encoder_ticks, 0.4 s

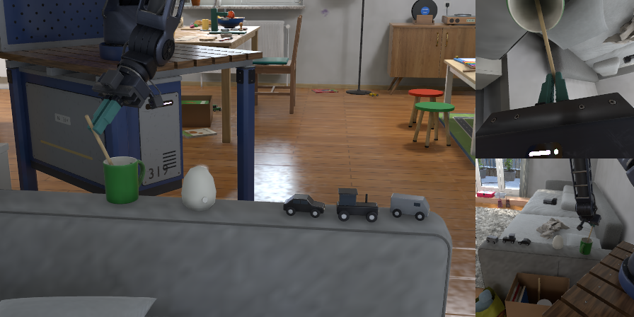R joints 9 46 -24 136 44 -35 16, 554 -483 171, 10 -74 -67, 99 14 0, 6. Camera 1593 -1133 444, -68 68 -28, 71 70 0
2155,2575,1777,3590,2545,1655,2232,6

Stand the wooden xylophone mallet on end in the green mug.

2150,2577,1773,3589,2551,1659,2225,44
